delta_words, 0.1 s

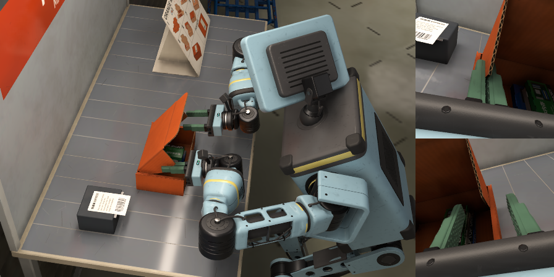R 8 1292 1385, -97 19 13, 14 1 99, 58. L -57 1300 1172, -98 18 13, 13 -2 99, 2. Base. Camera 2213, 4 70 71, 100 -6 0

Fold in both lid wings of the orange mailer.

R right 7 up 15 away 28 tipaway 1 ccw 10 tipright 6 L right 0 tipaway 0 close 2 B500500500
